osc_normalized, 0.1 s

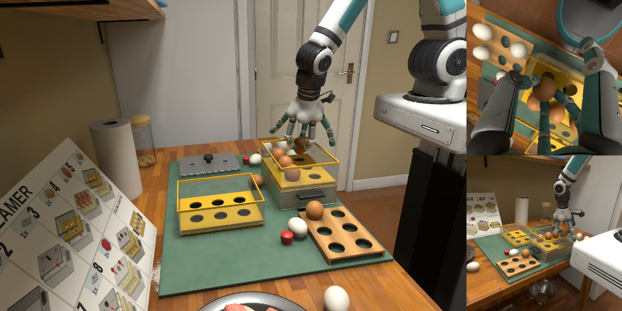R 424 -55 141, 0 -26 -97, 51 83 -22, 35, tips 0 -25 147, 89 -29 145, 15 21 147, -15 21 147, -95 -31 143. Base. Camera 751 756 459, -14 -91 -38, -99 16 -4

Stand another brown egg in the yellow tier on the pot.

[0.000, -0.002, -0.005, 0.000, 0.000, 0.000, 0.74, 0.000, 0.000, 0.000, 0.000, 0.000, 0.000, 0.000, 0.000, 0.000, 0.000, 0.000, 0.000, 0.000, 0.000, 0.000, 0.000, 0.000, 0.000]
